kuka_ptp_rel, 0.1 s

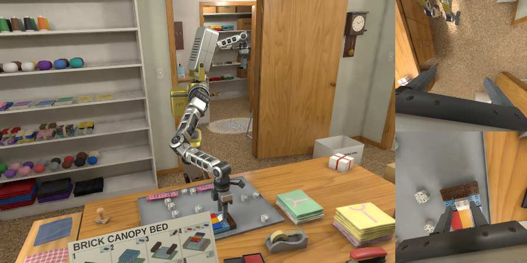R joints -36 47 53 73 -124 88 -65, 129 -674 69, 0 0 -100, 30 -95 0, 41. L joints -14 138 35 80 136 -106 19, 385 337 568, 0 0 -100, 0 100 0, 110. Torso joints 469. Base. Camera 48 -1600 795, -1 94 -35, 100 -1 -4

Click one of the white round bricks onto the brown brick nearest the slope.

R: PTP_REL {A1 0.25, A2 -0.84, A3 -0.99, A4 4.13, A5 -0.40, A6 1.26, A7 3.17}
